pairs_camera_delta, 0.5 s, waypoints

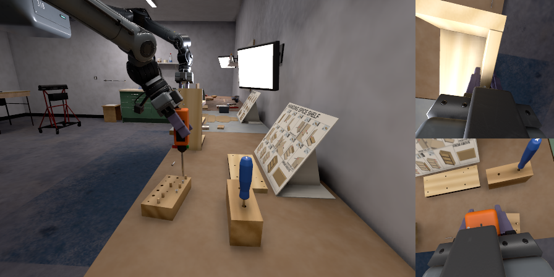R -66 -25 612, 55 80 22, -5 29 -96, 46. L -132 -236 1114, -4 100 -1, -100 -4 6, 22. Base. Camera 1227, 2 -96 -28

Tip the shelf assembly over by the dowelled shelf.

R: position x=+0 y=+3 z=+0 rotation rx=-0.5 ry=+0.0 rz=-0.1 grip=-10 | L: position x=+0 y=+0 z=-2 rotation rx=-0.4 ry=+0.3 rz=+0.0 grip=-22 | base forward=+0 left=+0 turn_left=+0.0
